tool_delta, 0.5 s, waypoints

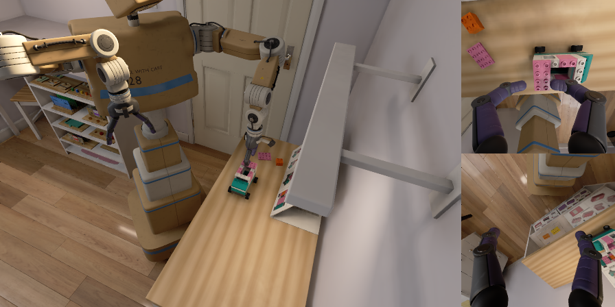R -315 579 670, 0 100 0, 89 0 46, 126, tips 0 -74 146, 0 74 147. L 120 758 749, 1 100 0, -41 0 -91, 36, tips 0 27 130, 0 -26 131. Base. Camera 1660, 3 70 72, 100 -5 0

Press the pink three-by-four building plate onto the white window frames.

R501501500i500500500 L523342551500499459501t500500501i500499500 B500500500
